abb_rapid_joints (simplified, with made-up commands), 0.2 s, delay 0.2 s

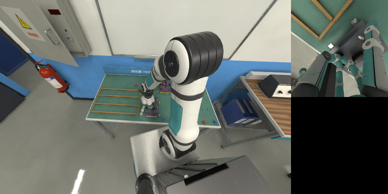R joints -6 13 138 0 29 124, 406 36 108, 0 0 -100, -48 -88 0, 0, tips 0 -7 143, 102 -33 139, 8 4 143, -4 5 144, -106 -34 135. Torso joints 692. Base. Camera 10 167 828, 56 -16 -82, -27 -96 0
MoveAbsJ [-5.8,13.0,138.0,0.1,28.9,124.3], v10, fine, tool0;
g_MoveTo 0.0;
Set_thumb [0.0,-7.2,143.3];
Set_index [101.6,-33.0,138.7];
Set_middle [8.5,4.3,143.4];
Set_ring [-4.2,4.9,143.6];
Set_little [-106.2,-34.3,135.3];
Set_torso [692.5];
Set_base [0.0,0.0,0.0];

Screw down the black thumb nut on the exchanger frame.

MoveAbsJ [-5.8,13.7,138.2,-0.1,28.0,167.0], v20, fine, tool0;
Set_thumb [0.0,-7.2,143.5];
Set_index [105.6,-34.3,135.7];
Set_middle [5.1,6.7,143.8];
Set_ring [-4.1,5.7,144.5];
Set_little [-106.4,-34.3,135.2];
